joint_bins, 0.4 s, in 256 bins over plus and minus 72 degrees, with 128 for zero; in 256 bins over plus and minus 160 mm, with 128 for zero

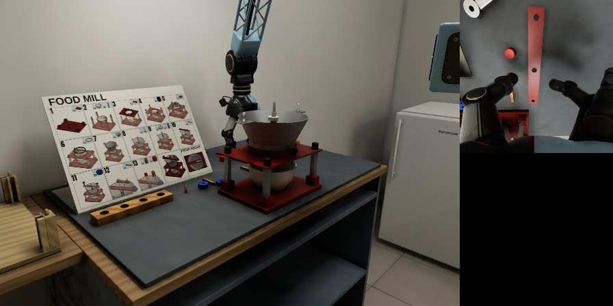R joints 16 61 -12 91 16 29 71, 708 -306 72, -1 -5 -100, -29 -96 5, 60, tips 0 -49 175, 30 125 157, 0 34 161, -30 122 160. Torso joints 686. Base. Camera 175 722 393, 47 -83 -29, -87 -50 0

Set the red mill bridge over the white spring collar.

128 130 128 127 128 127 128 69 128 136 123 128 128 128 128 125 127 128 128 128 128 128 128 128
